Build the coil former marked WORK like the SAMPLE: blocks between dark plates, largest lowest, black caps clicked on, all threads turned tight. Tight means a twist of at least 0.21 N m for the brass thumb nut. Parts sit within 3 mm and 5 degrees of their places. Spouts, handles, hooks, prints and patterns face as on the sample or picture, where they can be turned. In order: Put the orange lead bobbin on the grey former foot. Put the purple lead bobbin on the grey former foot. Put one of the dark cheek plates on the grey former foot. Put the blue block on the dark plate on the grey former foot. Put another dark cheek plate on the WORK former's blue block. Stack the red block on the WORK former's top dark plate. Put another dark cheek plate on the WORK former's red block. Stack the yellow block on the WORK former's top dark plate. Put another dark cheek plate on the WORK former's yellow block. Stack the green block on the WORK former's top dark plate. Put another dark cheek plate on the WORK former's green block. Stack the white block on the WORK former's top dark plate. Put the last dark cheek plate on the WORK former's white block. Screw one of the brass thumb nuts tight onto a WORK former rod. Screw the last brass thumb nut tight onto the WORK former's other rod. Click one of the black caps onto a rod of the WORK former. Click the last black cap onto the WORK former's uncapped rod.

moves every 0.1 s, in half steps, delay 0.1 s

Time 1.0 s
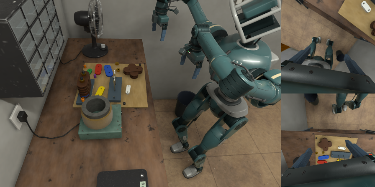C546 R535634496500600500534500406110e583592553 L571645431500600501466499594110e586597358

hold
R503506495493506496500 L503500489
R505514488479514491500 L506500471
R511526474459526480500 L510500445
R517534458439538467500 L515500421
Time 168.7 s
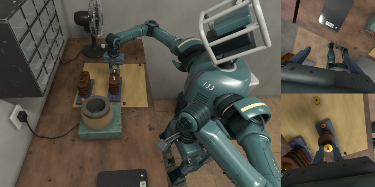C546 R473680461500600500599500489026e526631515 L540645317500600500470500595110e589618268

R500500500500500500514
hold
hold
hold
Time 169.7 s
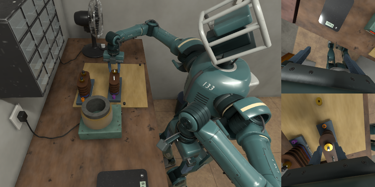C546 R473675464500600500600500507040e527630516 L540645317500600501470499595110e590618268

R502480550500418500500
R503490552500414500500
R503502552500414500500
R501514552500414500500
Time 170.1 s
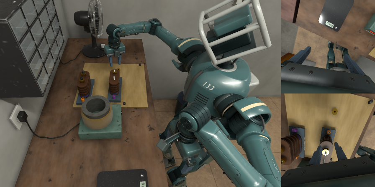C546 R474672475500600500577500563040e533631520 L540645317500600501470499595110e590618268

R501524552501412502500
R501532552501412502500
R502538550502412499500
R500542544502414499500
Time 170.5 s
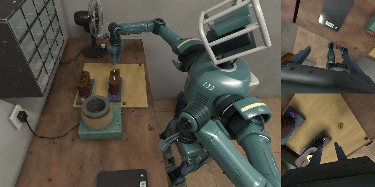C546 R474678485500600500531500595040e539631523 L540645317500600501470499595110e590618268

R499546542500414500500
R501550540500414500500
R502552537501412502500
R501552534501412502500
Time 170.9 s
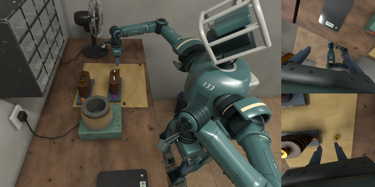C546 R474689495500600500461500592040e544632525 L540645317500600501470499595110e590618268

R500554532500416500500
R499552528500420500500
R499540522500436500500
R501526515500456500500
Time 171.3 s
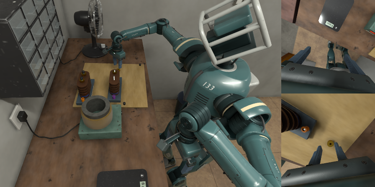C546 R474699501500600500420500560040e545632525 L540645317500600501470499595110e590618268

R500514506500478500500
hold
hold
R500500500
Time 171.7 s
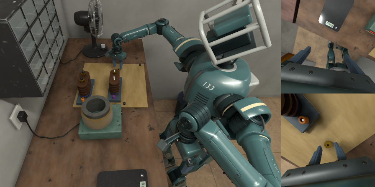C546 R474702502500600500412500548040e545632525 L540645317500600500470500595110e590618268

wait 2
R503514501
R503526503
R503532503
R500530500
R500518500
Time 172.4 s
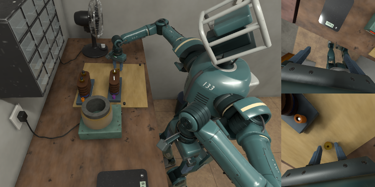C546 R475707503500600500412500548040e544633525 L540645317500600500470500595110e589618268

hold
hold
R500500500500498500460
hold
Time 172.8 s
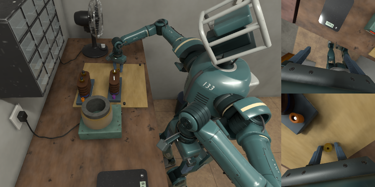C546 R475709503500600500412500548039e544633525 L540645317500600500470500595110e589618268

hold
hold
hold
hold
R501482496500498500500
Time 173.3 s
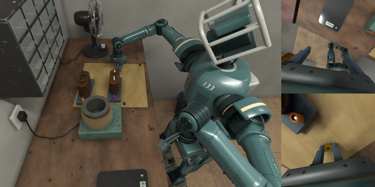C546 R475709503500600500412500547026e544633525 L540645317500600500470500595110e589618268

R500464487500494500500
R498446469501482502500
R497436453500470500500
R496432444500464500500
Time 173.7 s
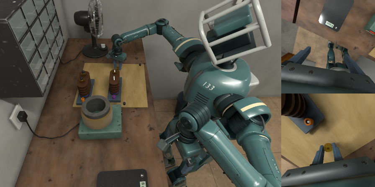C546 R475698497500600500407500536026e544632525 L540645317500600500470500595110e589618268

R495430441500462500500
R495430441500462500500
R495430441500462500500
R495430442500464500500
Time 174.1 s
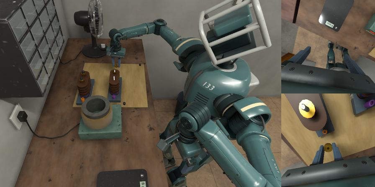C546 R473683484499600500400499508026e538632522 L540645317500600500470500595110e589618268

R495430442500464500500
R495438441502464499500
R496446438502462499500
R496462438500462500500e457492472
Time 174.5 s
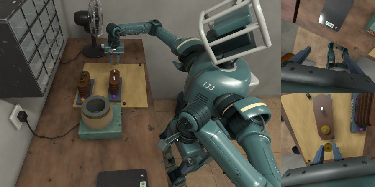C546 R472670471500600501402500481026e529632517 L540645317500600500470500595110e589618268

R493478437499464498500e461490471 Le502498499
R493498437499464498500
R493512437500466500500
R495520449500474500500
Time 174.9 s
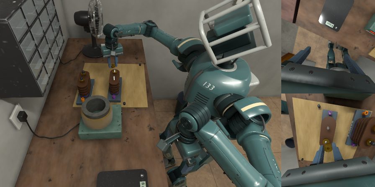C546 R471668457500600500411500455026e520631511 L540645317500600500470500595110e590617268

R497520465500482500500
R499512484498490501500
hold
hold
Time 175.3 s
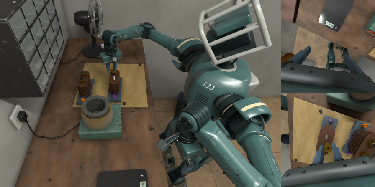C546 R471671452500600500415500448026e518632508 L540645317500600500470500595110e590617268

hold
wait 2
R508500487
R518502473
R518506473503500501500
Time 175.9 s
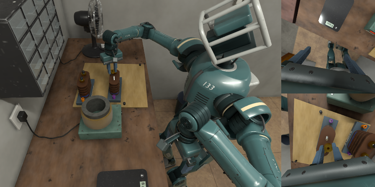C546 R473671449500600500415500448026e517632508 L540645317500600500470500595110e590617268

R511512482
R504516492
R501516497
hold
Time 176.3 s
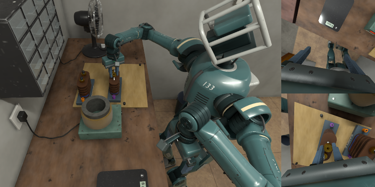C546 R474674447500600500415500448026e517633507 L540645317500600500470500595110e590617268

hold
hold
R498512501
R498522501
R501524502
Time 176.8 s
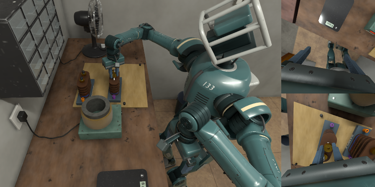C546 R474676447500600501415500448026e517634507 L540645317500600500470500595110e590617268

R501520502500508500500
R500512500500544500500
R500506500500582500500
R500506500498600501500
